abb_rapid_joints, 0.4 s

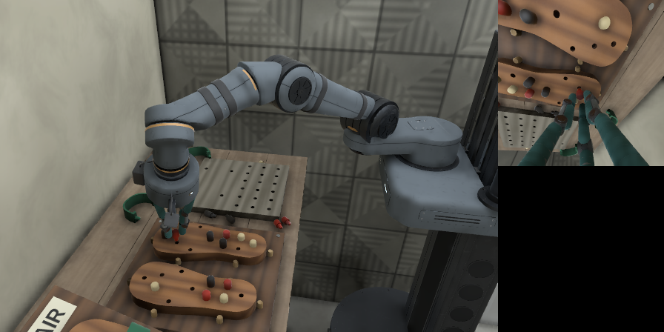R joints -12 -31 55 50 -46 94 49, 617 294 65, 16 -25 -96, 51 85 -14, 19. Torso joints 693. Camera 340 926 648, 15 -83 -54, -98 -17 0
MoveAbsJ [-12.1,-31.2,54.8,50.1,-45.7,94.5,49.0], vmax, fine, tool0;
g_MoveTo 19.3;
Set_torso [693.2];

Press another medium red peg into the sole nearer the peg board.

MoveAbsJ [-10.8,-32.0,55.4,50.7,-44.1,92.6,49.4], vmax, fine, tool0;
g_MoveTo 14.4;
